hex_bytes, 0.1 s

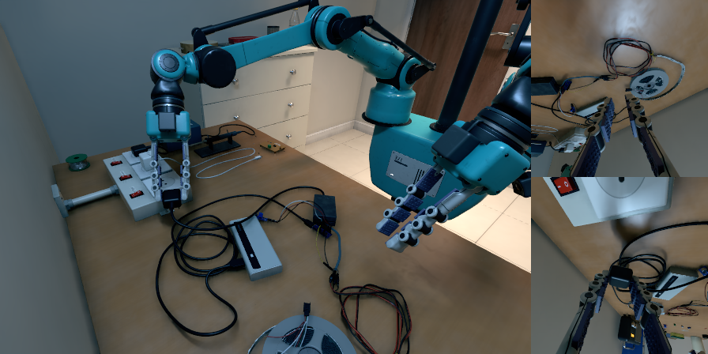R -189 331 472, 6 81 -58, 97 8 21, 35. L 190 273 298, -50 87 -3, 6 0 -100, 22. Camera 429, 1 53 85, 100 -1 0

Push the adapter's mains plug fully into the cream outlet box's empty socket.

82C7E179F87D8268BAC72800800800800800800CF6
